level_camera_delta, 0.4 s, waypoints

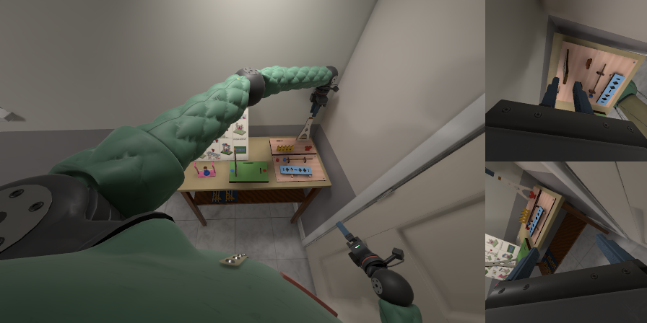R 425 703 171, 4 57 82, 69 58 -43, 110. L 412 576 811, 0 100 -1, 3 -1 -100, 28. Base. Head 23 52. Camera 817, -1 79 62, 100 1 0

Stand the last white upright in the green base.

R499500500 L497566501501500500500 B500500500 E499500
